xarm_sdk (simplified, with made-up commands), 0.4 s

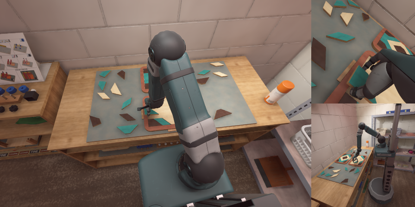R 478 107 82, -17 14 -98, 98 -4 -18, 34, tips 16 14 125, 15 80 126, 6 45 64. Base. Head -13 57. Camera 8 157 906, 53 -12 -84, -22 -98 0
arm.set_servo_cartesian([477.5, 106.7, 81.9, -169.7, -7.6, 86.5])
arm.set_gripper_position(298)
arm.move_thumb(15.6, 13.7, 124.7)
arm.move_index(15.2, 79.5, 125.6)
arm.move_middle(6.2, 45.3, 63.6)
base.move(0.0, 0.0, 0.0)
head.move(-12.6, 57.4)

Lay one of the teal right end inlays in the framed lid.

arm.set_servo_cartesian([472.5, 86.3, 60.5, -169.2, -7.6, 83.4])
arm.set_gripper_position(161)
arm.move_thumb(16.1, 20.8, 124.3)
arm.move_index(15.8, 72.3, 125.1)
arm.move_middle(6.2, 44.5, 63.3)
